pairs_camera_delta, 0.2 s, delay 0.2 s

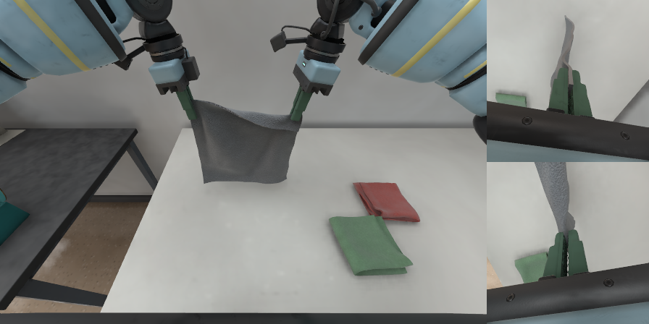R 128 -117 407, -15 69 71, -1 -71 70, 4. L -126 -120 409, 15 69 71, 0 -72 69, 3. Base. Head 0 46. Camera 1319, 0 -70 -72

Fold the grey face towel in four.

R: position x=+3 y=+18 z=+14 rotation rx=+0.0 ry=+1.0 rz=-1.0 grip=-1 | L: position x=-3 y=+12 z=+7 rotation rx=-0.5 ry=-0.9 rz=+0.6 grip=-2 | base forward=+0 left=+0 turn_left=+0.0 | head pan=+0.0 tilt=+0.1
